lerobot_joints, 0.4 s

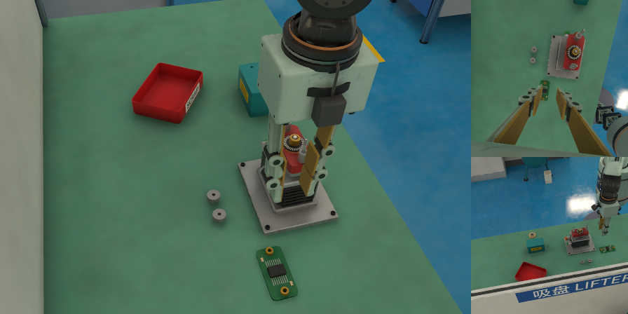R joints -50 32 120 1 28 -117, 450 495 187, 0 1 -100, -24 -97 -1, 40. Torso joints 166. Base. Camera 102 818 732, 58 -36 -73, -50 -87 3
{"j1.pos": -49.5, "j2.pos": 32.3, "j3.pos": 119.6, "j4.pos": 0.6, "j5.pos": 27.5, "j6.pos": -116.8, "grip.pos": 23, "t1.pos": 166.4, "forward.pos": 0.0, "left.pos": 0.0, "turn_left.pos": 0.0}

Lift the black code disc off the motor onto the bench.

{"j1.pos": -42.5, "j2.pos": 29.1, "j3.pos": 116.4, "j4.pos": 0.1, "j5.pos": 34.5, "j6.pos": -123.0, "grip.pos": 20, "t1.pos": 166.3, "forward.pos": -0.2, "left.pos": 0.0, "turn_left.pos": 0.0}
